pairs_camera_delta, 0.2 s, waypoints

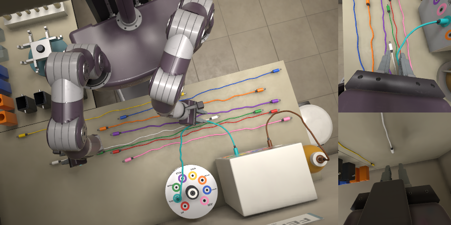R -413 182 1214, -66 31 68, 27 95 -17, 23. L 140 18 1268, 68 17 71, -6 98 -18, 26. Base. Camera 1343, 0 -15 -99

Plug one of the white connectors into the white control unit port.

R: position x=-19 y=+9 z=+40 rotation rx=+0.3 ry=-5.9 rz=+0.7 | L: position x=+5 y=+2 z=+24 rotation rx=+0.9 ry=+0.8 rz=-3.2 | base forward=+0 left=+0 turn_left=+0.0
